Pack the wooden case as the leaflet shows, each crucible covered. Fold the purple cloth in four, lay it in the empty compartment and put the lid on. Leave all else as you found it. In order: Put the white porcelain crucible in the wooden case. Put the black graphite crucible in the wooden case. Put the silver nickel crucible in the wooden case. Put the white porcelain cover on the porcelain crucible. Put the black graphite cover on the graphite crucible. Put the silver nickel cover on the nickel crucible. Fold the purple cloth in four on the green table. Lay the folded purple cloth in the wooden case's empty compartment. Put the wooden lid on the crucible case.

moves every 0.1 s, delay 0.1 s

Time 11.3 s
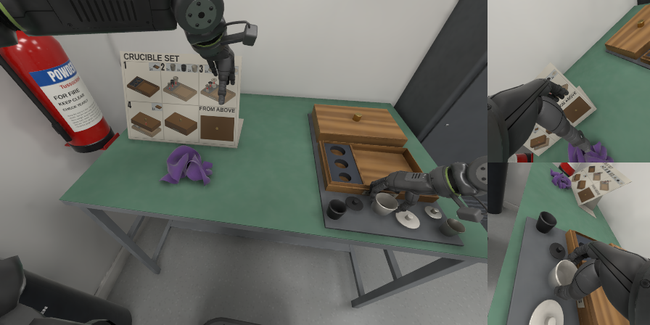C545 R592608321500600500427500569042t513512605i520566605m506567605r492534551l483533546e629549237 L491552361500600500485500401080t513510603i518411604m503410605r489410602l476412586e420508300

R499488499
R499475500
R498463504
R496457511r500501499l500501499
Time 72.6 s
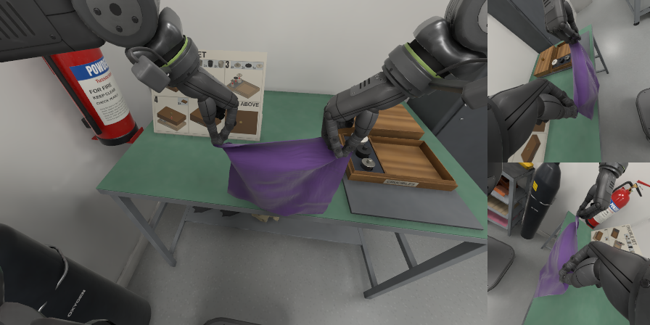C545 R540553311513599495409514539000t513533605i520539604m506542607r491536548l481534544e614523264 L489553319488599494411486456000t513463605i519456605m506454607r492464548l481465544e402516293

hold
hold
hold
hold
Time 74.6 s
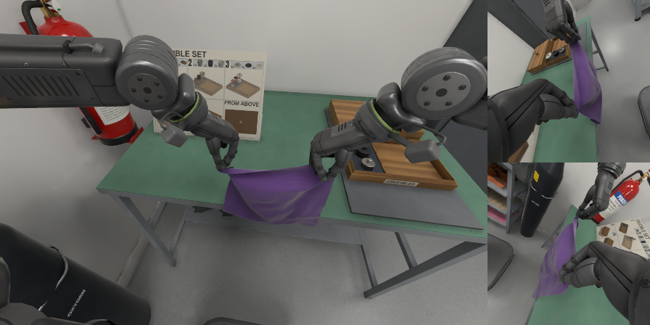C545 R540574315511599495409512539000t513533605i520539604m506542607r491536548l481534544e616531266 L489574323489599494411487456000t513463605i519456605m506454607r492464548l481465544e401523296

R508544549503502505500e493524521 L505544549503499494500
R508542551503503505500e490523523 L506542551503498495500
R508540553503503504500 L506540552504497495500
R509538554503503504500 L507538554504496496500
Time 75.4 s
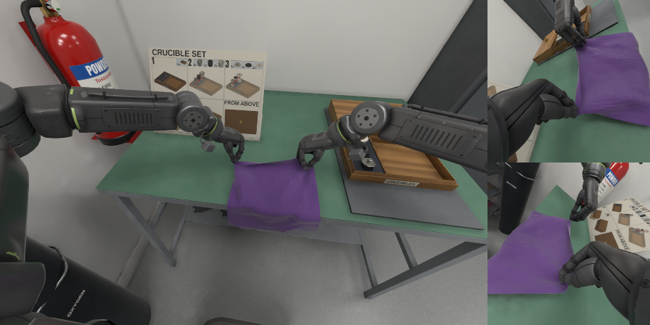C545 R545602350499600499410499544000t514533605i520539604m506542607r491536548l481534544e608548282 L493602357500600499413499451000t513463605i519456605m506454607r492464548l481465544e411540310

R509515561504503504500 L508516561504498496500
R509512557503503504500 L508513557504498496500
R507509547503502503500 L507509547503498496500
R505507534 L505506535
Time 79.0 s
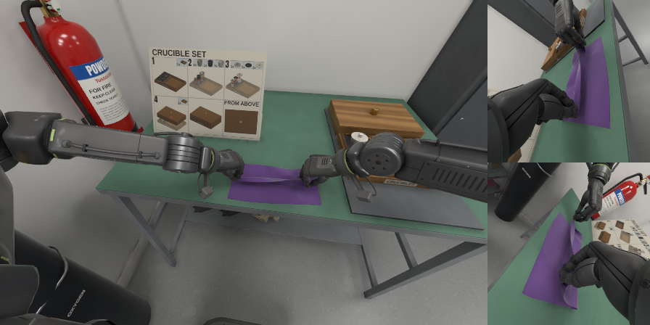C545 R546609336503597524406495534000t514533605i520539604m506542607r491536548l481534544e618548270 L493608341503597523414514451000t514463605i519456605m506454607r492464548l481465544e403543305

R499514489 L499514489
R499506494501500500500 L499507494
R500501498
hold
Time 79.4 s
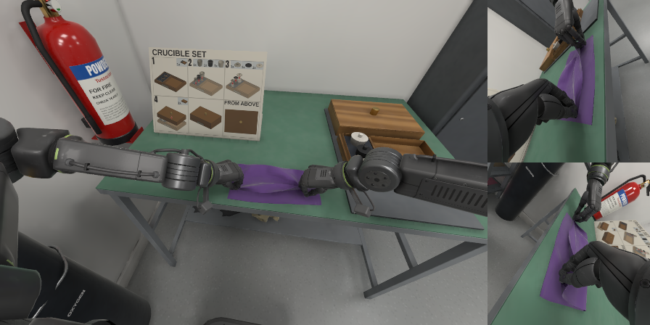C545 R546613333503597525406494533000t513533605i520539604m506542607r491536548l481534544e619551268 L493613338504597525414516452000t514463605i519456605m506454607r492464548l481465544e401549305

hold
hold
Li500503499
R500500500 L500500499
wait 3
R501500499501497499500 L498500498
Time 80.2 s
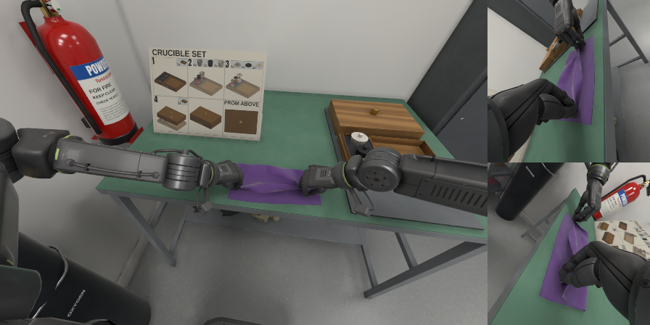C545 R546614333503597525406494533000t513533605i520539604m506542607r491536548l481534544e619551268 L493613338504597525414516452000t514463605i520456605m506454607r492464548l481465544e401549305

R503500498501494499500 L497499496
R504500498500492500500 L497499495
R504499497500491500500 L497499495
R504499497500491500500 L497499496
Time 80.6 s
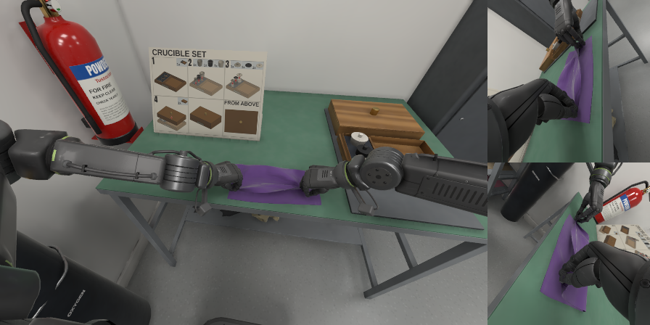C545 R547614333502597526404495527000t513533605i520539604m506542607r491536548l481534544e619551268 L492613337504597525414516452000t514463605i520456605m506454607r492464548l481465544e400549304

R504499497500491500500 L497499495
R503499498500492500500 L497498495
R503500498500492500500 L497498495
R502500498
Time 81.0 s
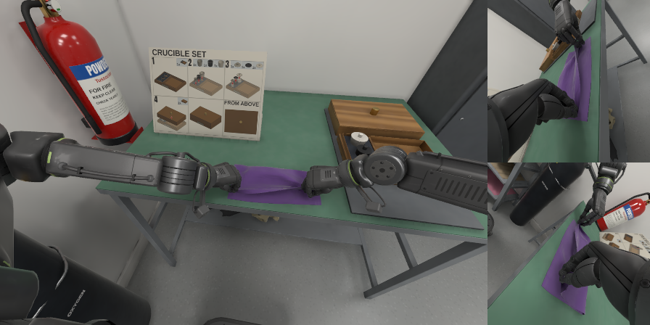C545 R548614333499597526402495516000t513533605i520539604m507543607r491536548l481534544e620553267 L491613336504597525414516452000t514463605i520456605m506454607r492464548l481465544e399549303

hold
L499500499
hold
hold
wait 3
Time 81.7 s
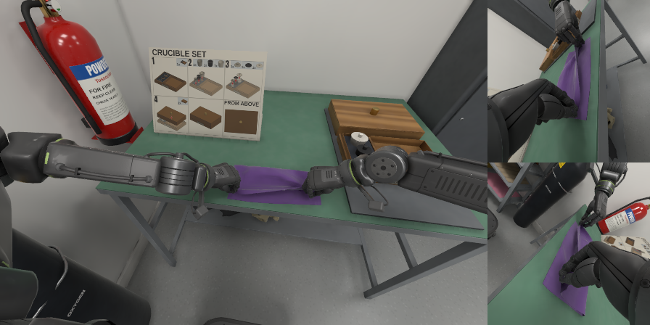C545 R548614332498597526401495513000t513533605i520539604m507543607r491536548l481534544e620553267 L491613335504597525414516452000t514463605i520456605m506454607r492464548l481465544e399549303

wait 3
R499501498e500499501 L500498498
R499502497e500499501 L501497498
Rt500504498i501503501m499499497r500500501l501500501e500499501
Rt499493499i501513502m499510498r500498503l501498503 L501498499
Rt499485499i500520501m500517498r500498506l500499503
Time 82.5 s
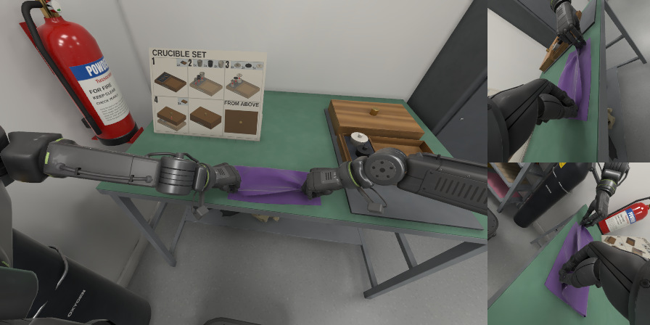C545 R548615332498597526401495513000t514533605i521541605m506544607r491536548l482534544e620553267 L491613335504597525414516452000t514463605i520456605m506454607r492464548l481465544e399549303

Rt499483500i501517501m499518499r500499503l500499503
Rt500489500i499512500m499511500r500500502
Rt500496500i499505499r500500502
Ri499502499l501500501
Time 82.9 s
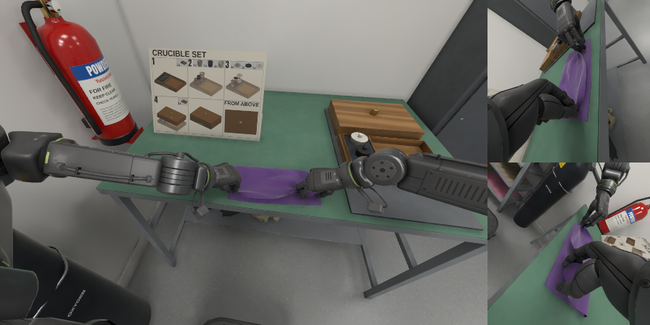C545 R548615332498597526401495513030t513518605i521559606m505561605r491534553l482533547e620553267 L491612335504597525414516452000t514463605i520456605m506454607r492464548l481465544e399549303

Rr500500502l501500501
Rl500500501
Rl500500502
R500496499
R500493499
R500490499
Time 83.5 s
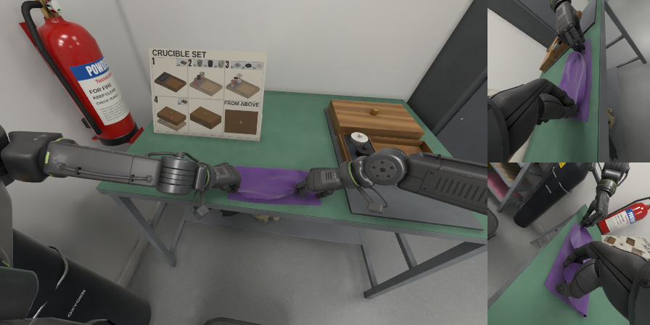C545 R548614332498597526401495513032t513517605i520561605m505562605r491534555l482533550e620553267 L491612335504597525414516452000t514463605i520456605m506454607r492464548l481465544e399549303

R500489499
hold
R499496499
hold
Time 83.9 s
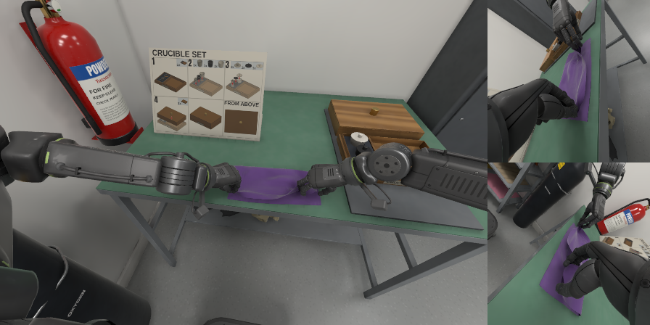C545 R548611332498597526401495513032t513517605i520561605m505562605r491534555l482533550e620552266 L491612335504597525414516452000t514463605i520456605m506454607r492464548l481465544e399549303

hold
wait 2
Lt499495499i500496501m498509495
Lt498512502i500483503m498515484r500501501l501501501
Lt498528502i497469502m499515469r499500503l500500501
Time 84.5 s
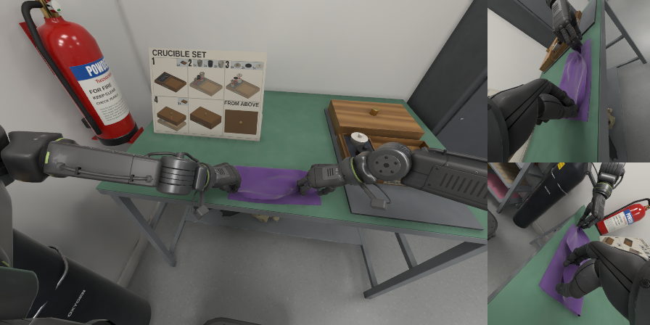C545 R548611332498597526401495513032t513517605i520561605m505562605r491534555l482533550e620552266 L491612335504597525414516452000t514463605i520455606m506454607r492464548l481465544e399549303

Lt499539499i494462498m501508462r500500504l501501504
Lt500536496i494473496m501497472r500502504l500501503
Li495485496r500502504l501502503
Lt500511497l500501503
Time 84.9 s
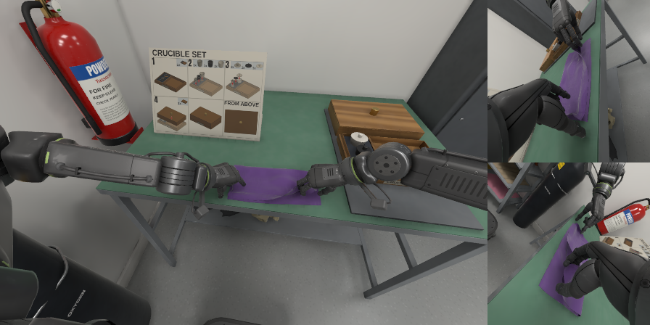C545 R548611332498597526401495513032t513517605i520561605m505562605r491534555l482533550e620552266 L491612335504597525414516452045t513499606i516416606m505466567r492465552l482466547e399549303

Lm500499499
Lr500500502
hold
Rt500497500i499504501m500496498
Rt500489501i498513502m499486489
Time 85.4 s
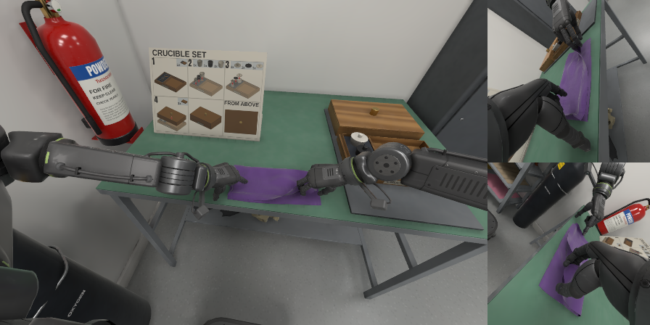C545 R548611332498597526401495513032t513517605i520561605m505562605r491534555l482533550e620552266 L491612335504597525414516452060t513510603i513411604m505464563r492467555l482467550e399549303

Rt500479500i496522500m500476473
Rt500477499i494522498m500480465
Rt500483498i495514497m501490471
Rm501498487
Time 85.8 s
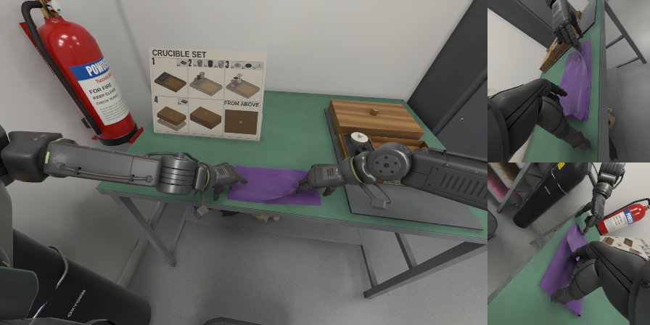C545 R548611332498597526401495513050t512498605i516583606m505538579r491534555l482533550e620552266 L491612335504597525414516452060t513510603i513411604m505464563r492467556l482467550e399549303

Rm500499495
Rm500500497
R500499498 L500498499t500493501i500503501
R502499491 L500490499t500487501i500508501
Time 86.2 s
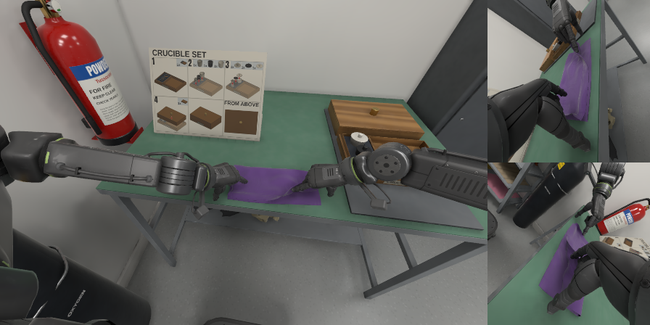C545 R548611332498597526401495513060t512490603i513589604m505536563r491534555l482533550e620552266 L491612335504597525414516452060t513510603i513411604m505464563r492467556l482467550e399549303

R504499482 L500481499t500485501i500511501
R505499474 L502475500500502500500t500487500i500512500
R505499471t500507501i499498501 L506475503499504501500t500494500i500512500
R502497473t500512501i499492501e508497481 L515482509497508502500t500494500i500506500e515476509
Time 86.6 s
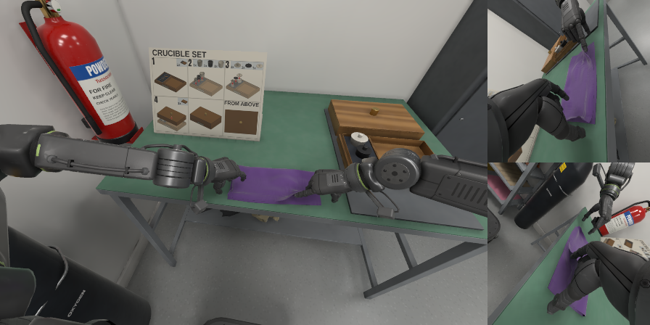C545 R549611326498597526401495513060t512490603i513589604m505536562r491534555l482533550e622552262 L492606335504597525413516453036t513493604i513425605m505464563r492467556l482467550e399546302

R498494476t500515501i500489501e506495486 L523491515495512503500i500505500e527473516
R491490481t500512500i500488500 L530498520493516503500t500494500i500503500m500500499r500500499
R482486487499499500500t500510500i500488500 L533501523493518503500t499500500
R473484494497499500500i500494500 L534502525493518503500t500498500i500504500
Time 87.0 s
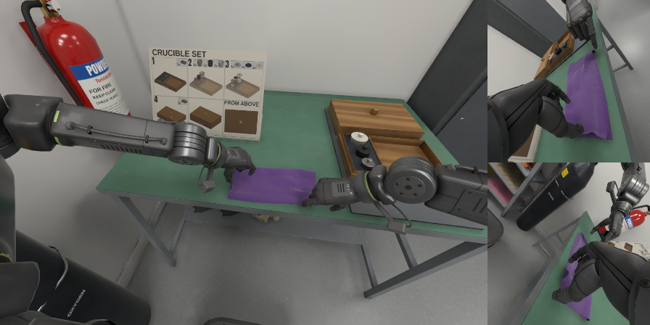C545 R548608318498597526401495513037t513506605i513575605m505536562r491534555l482533550e625550257 L500603340503598518407510466027t513488605i513432605m505464562r492467555l482467550e406537307

R465485501495499500500i500494500 L535502526494518503500t500501500i499500500
R461489510492498499500t500505500m500500499l500500499 L536502525493519503500m500500501r500500501
R459494518489498499500t500501500i500498500m501500500l501500500e469491550 L535502523493519503500
R459500523487497499500t500502500i500496500m501500500e463493552 L533503520493518502500
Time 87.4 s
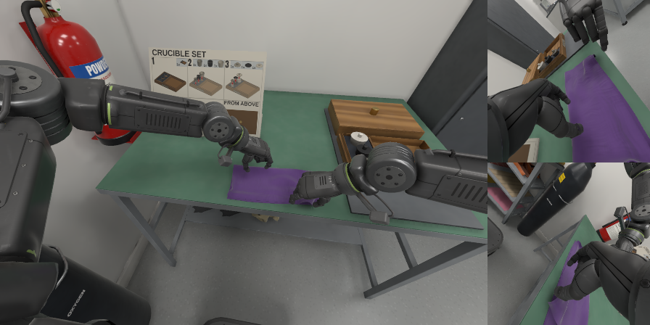C545 R536604319499598519401497512027t513512605i513568605m505536562r491534555l482533550e620547265 L512604350502600509401503486028t513488605i512433605m505464562r492467555l482467550e422536315

R462503524486497499500t500498500i500500501m500500501e463499547 L530503518493517502500
R468504520488498500500i500501500 L524502514495513501500
R475503515491498500500 L518501510496510501500
R485501508495499500500 L510500505
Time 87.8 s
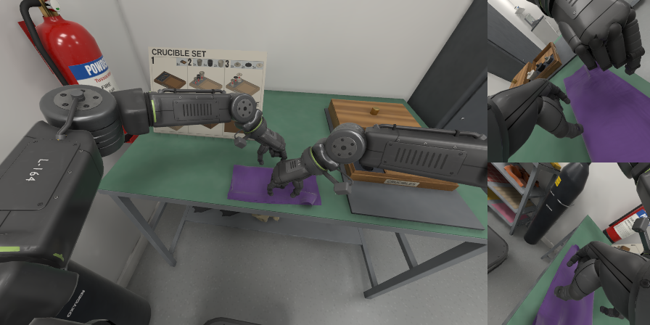C545 R524605326500600503400499509028t512511605i512567606m505536563r491534555l483533550e608546281 L522605355500600501400500505028t513489605i512432605m505464563r492467556l482467550e436546320

hold
R498500500
L500499499
hold
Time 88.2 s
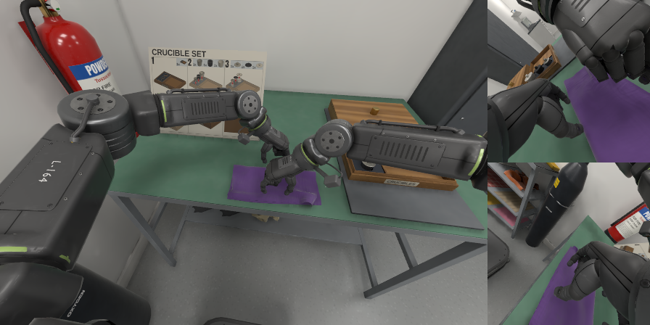C545 R522605328500600500400500508028t512511605i512568605m505536563r491534555l483533550e604547286 L524606356500600500400500508028t513489605i512432605m505464563r492467556l482467550e440548321

L500501499
R500503500 L499507497
R500506500 L499515495
R500509500 L499519494
R499509500 L499520495
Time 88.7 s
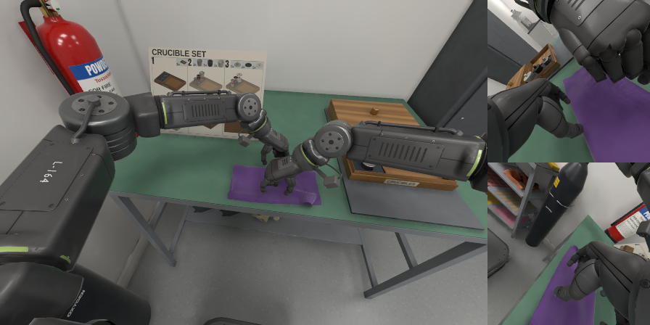C545 R522606328500600500400500508028t512511605i512568605m505536563r491534555l483533550e604548286 L524608356499600500400499508028t513489605i512432605m505464563r492467556l482467550e440549321

R499509500 L499518496
R499509499 L499515498
R500506499
hold
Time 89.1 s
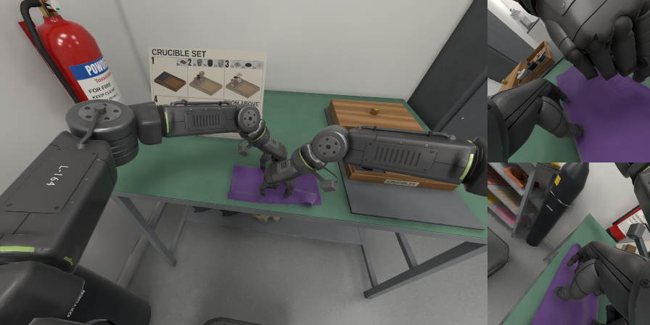C545 R521610329500600500400500508028t512511605i512568605m505536563r491534555l483533550e603550286 L524615355499600500400499508028t513489605i512432605m505464563r492467556l482467550e440553321

L500500500
L500500502
L500500504500499500500i501500500
L501500505500498500500
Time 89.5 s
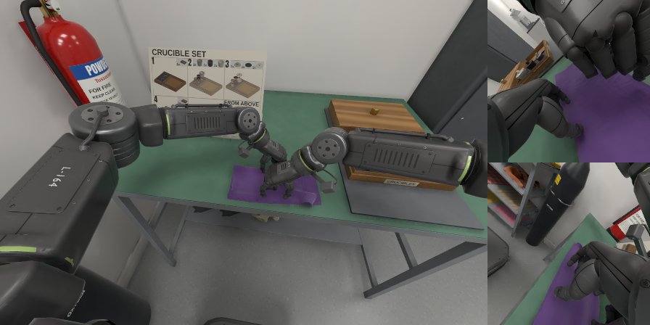C545 R522611329500600500400500508028t512511605i512568605m505536563r491534555l483533550e603550286 L524615355500600500400500508028t513489605i512432605m505464563r492467556l482467550e440554321

L501500505500497500500
L501500504t499500500e504499500
Le505498501
Li499500500
